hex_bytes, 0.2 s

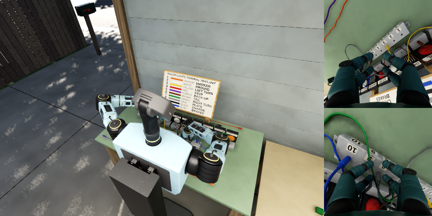R 111 1101 850, 2 98 17, -100 3 -7, 17, tips 19 -17 131, 19 17 131, -19 18 131, -19 -18 130. L -101 952 918, 20 98 6, -27 0 96, 19, tips 19 17 131, 19 -18 131, -19 -18 131, -19 18 131. Base. Camera 1154, -6 66 75, 100 9 0

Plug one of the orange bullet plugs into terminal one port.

8027FF7F0800800800D488008008008008008008007F28028008158088027FB803800800800D42800800800800800800800800800800800800800800800
